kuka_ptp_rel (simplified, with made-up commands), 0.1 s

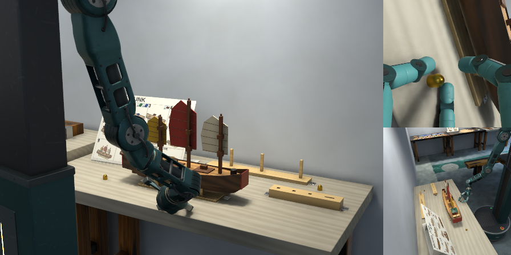R joints 14 9 46 57 -71 -37, 479 93 764, 76 51 -41, 65 -61 45, 33, tips 0 -25 152, 21 12 152, -21 12 152. Torso joints 769. Base. Camera -655 -932 1377, 74 63 -24, 65 -76 0

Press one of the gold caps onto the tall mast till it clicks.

PTP_REL {A1 0.50, A2 -1.49, A3 3.55, A4 -0.74, A5 -1.47, A6 1.55}
GRIP(34.1)
